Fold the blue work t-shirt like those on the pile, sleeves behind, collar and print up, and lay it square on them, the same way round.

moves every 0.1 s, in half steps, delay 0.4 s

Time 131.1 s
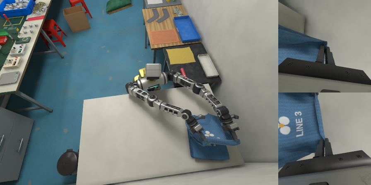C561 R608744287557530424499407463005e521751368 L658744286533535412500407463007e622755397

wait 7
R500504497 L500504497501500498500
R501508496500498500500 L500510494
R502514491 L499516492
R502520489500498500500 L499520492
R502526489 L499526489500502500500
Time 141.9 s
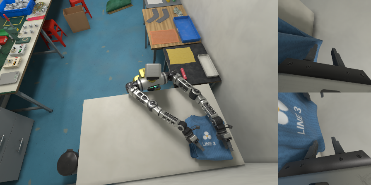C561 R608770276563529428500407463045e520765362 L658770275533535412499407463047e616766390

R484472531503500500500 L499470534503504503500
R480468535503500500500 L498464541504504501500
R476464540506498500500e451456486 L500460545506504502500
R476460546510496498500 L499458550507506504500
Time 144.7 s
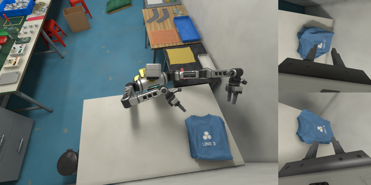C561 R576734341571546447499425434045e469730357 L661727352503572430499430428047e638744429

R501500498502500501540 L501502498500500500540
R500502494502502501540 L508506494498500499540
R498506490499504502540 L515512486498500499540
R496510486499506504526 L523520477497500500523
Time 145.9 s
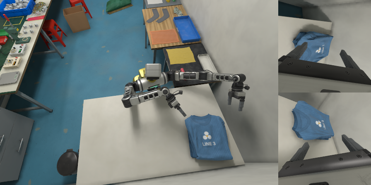C561 R575740335562551440499424435110e472730357 L670736342504569427499427431110e638748425

R504534474498508509500 L517540462494498498500
R504534474498510509500 L516542464494498498500
R504536474498510509500 L516542464494498498500
R507538474498510509500 L515542465494498498500
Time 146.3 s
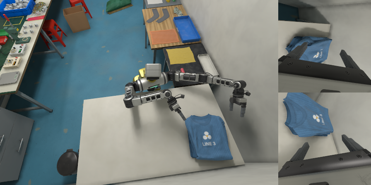C561 R575747329554553435498423436110e475731357 L675745333505566425499425434110e638752421

R505538473498510509500 L512544465
R508540475499508507500 L509546465499500502500
R510544474499508504500 L505548467500502503500
R515548473499506504500 L501550466502504501500
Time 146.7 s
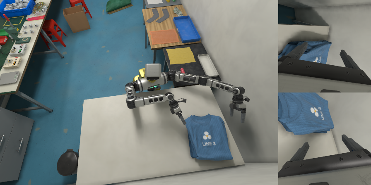C561 R576755323546555430499422438110e480733356 L678754325507562422499422438110e638757418

R517550475500506506500 L496552468503504503500
R517550478500506506500 L492548469503502503500
R517546480499506504500 L491542474503502503500
R516536485500504503500 L493534478
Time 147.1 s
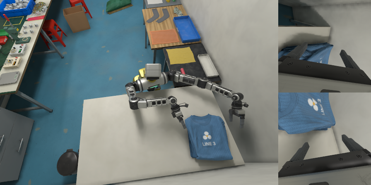C561 R579764318539556427499421438110e485736355 L680765318505562422499422438110e636760412

R511526488500502503500 L493524483
R505512494 L497512492500502500500
hold
hold
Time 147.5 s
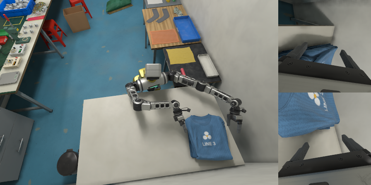C561 R582774313534558426499421438110e492741354 L678774312503564423499423436110e632762406

hold
hold
R503502503 L497502500
R507504504500502500500 L494504500
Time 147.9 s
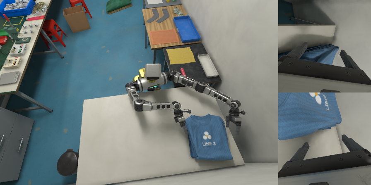C561 R583776312533558426500421438110e493741354 L677776311502564423498423436110e631762405

R510506504e510496506 L493504502
R509506502 L495504503
R510504504 L494504500500498500500
R510504504 L494504500
R510502504 L492502501
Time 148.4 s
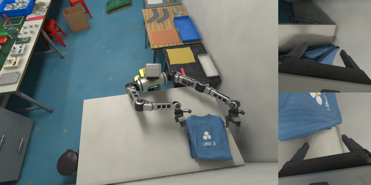C561 R584776313533558425499421438110e494742354 L676776311502564423498423436110e633763406

R510502504 L493502502
R510504504 L492502501
R510502504 L492502501
R510500504 L492502501
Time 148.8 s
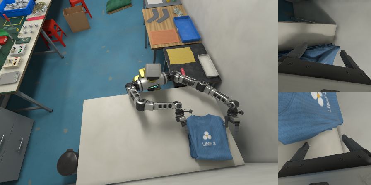C561 R586777314532558425499421438110e496742355 L675777311503564423499423436110e636766410

R510500504 L494500500
R510500504 L493500499502500501500
R511500502 L490500499
R511500502 L490500499
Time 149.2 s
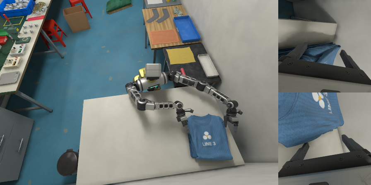C561 R589778314532558425499421438110e499742356 L673777311503564423499423436110e637767412

R511498502 L492500501
R511498502 L492500501
R513498501 L492500501
R511498499 L493498502
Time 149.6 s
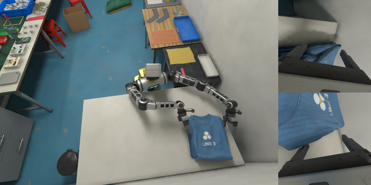C561 R591778315532558425499421438110e501743357 L671777311502565424499424435110e637767412

R511498502 L492498501
R511498499 L490498499
R511498499 L491498498500500500500
R511496499 L491498498
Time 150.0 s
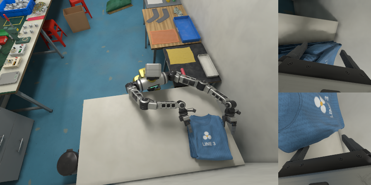C561 R594777315532558425499421438110e504743358 L670777311502565424499424435110e638768414

R516496500500500497500 L489496498
R518494500 L486496498e502494504
R499502502500500497500 L498502499500500503500e498500499
hold
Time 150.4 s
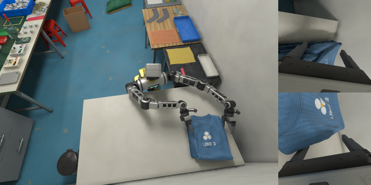C561 R595777315532559425500421438110e505744359 L669777311503565424499424435110e639768414

hold
R503500500
hold
hold
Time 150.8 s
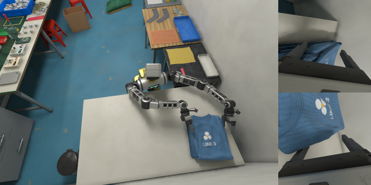C561 R595777315531559425501421438110e506744359 L669777312504564424497424435110e639768415

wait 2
R502498501501502496500 L495498496499502504500
R502494501 L495494496
R504492501500504497500 L494490495499500504500
R506490500500506500500 L494488495499500504500
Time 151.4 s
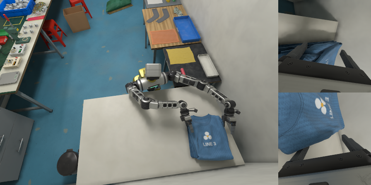C561 R595777315531558425500421438110e506744359 L669777312504565424498424435110e639768414

R508490499499506502500 L493490496
R510492501499506502500 L490492496
R511492502499506502500 L489494498
R514494502500508500500 L486494498
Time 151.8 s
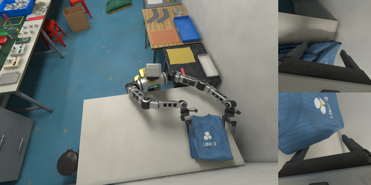C561 R595776315530559425498421438110e506744360 L669776311503564424499424436110e638768413

R500502500501498498500 L498500499499500502500
L500500497499500504500
R494500495498500496500
L500498500500500503500
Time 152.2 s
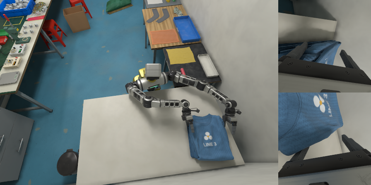C561 R596775314523560423499421439110e510744362 L670775311503564423498423436110e638767413

hold
hold
hold
hold
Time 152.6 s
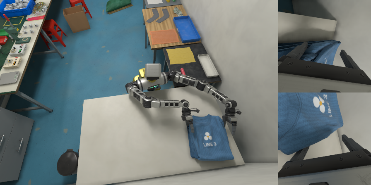C561 R596775314525559423499421439110e510744362 L669775311502564423499423436110e637767413

R494500500 L504500498500500503500
R487500499 L507500498
R480500498 L511498499
R475500502 L517498502
R472500502 L519500503
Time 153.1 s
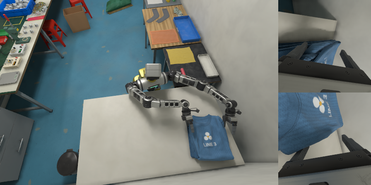C561 R595775315525559423499421439110e509744362 L670775311501564423500423436110e637766412

R470500503501498498500 L519500503
R469500505 L522498506
R469498508 L519496506
R471492512500496497500 L518492510501498498500
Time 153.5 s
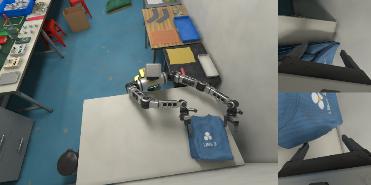C561 R590775315525559423499421439110e504742359 L673775311501564423500423436110e635765409

R473484513501494496500 L518484516500498497500
R471472515501492493500 L517468523500498497500
R473460519501490493500 L516456530500496497500
R474450520501490493500 L509446535500496497500
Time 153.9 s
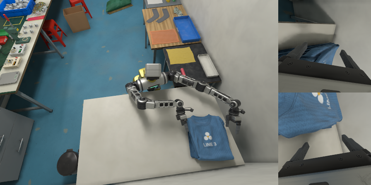C561 R584775316527559424499421439110e498740357 L677774312501564423500423436110e633763407

R477448523501490493500 L507444538500496497500
R483450525498492493500 L501446535501498498500
R489456528498492493500 L497452534
R492460527500492494500 L494456534503500500500
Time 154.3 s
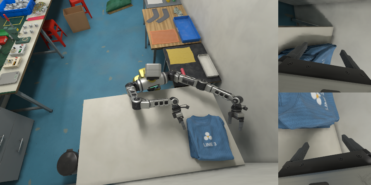C561 R578768320535558426499421438110e488736355 L680766317504564423500423436110e633759409

R492460527500492494500 L492456536
R492460530500494494500 L490454536502502501500
R494462532498494496500 L491456537503502503500
R495462530498492496500 L490456539
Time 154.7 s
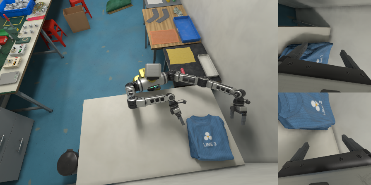C561 R575757326544555429499421439110e479732356 L680754326506565424500424435110e636754416

R495462530500492494500 L487456539503500500500
R495462533500492494500 L487458542503500500500
R497462534498494496500 L486458543504502501500
R499462534497494495500 L485458548
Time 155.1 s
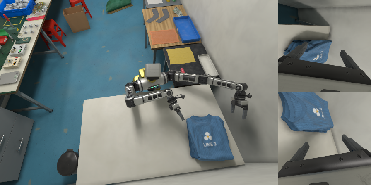C561 R573749332549553430499420439110e477730358 L678745333505566425500425434110e636751418

R499464534500492494500 L485458548502502501500
R501466533500494494500 L485460545503502500500
R503470530498494496500 L484464539
R503478524 L488474532502500501500
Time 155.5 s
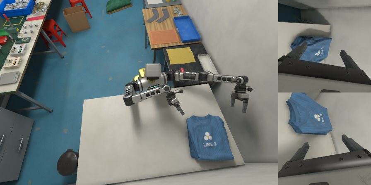C561 R573741339554550432499420440110e474727360 L675736343504568427500427432110e636747423

R501484517500496497500 L493482523502500501500
R502492510 L495490512
hold
hold
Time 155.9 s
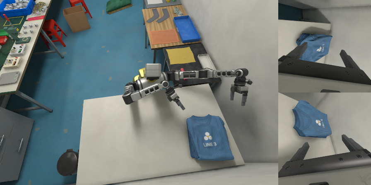C561 R573734346559547435499419441110e473725362 L672728352504569428499427431110e636743428

hold
hold
hold
hold
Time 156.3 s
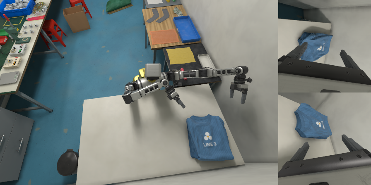C561 R573732348561547436499419441110e473724362 L672726355503569428499428431110e636742429

hold
hold
hold
hold
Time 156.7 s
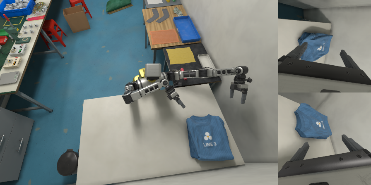C561 R573732348561547436499419441110e473724362 L672726354503569428499428431110e636742429

hold
hold
hold
hold
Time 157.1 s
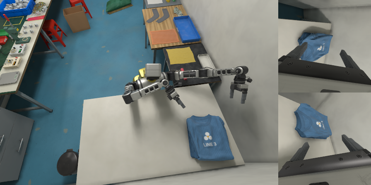C561 R573732348561547436499419441110e473724362 L672726354503569428499428431110e636742429

done
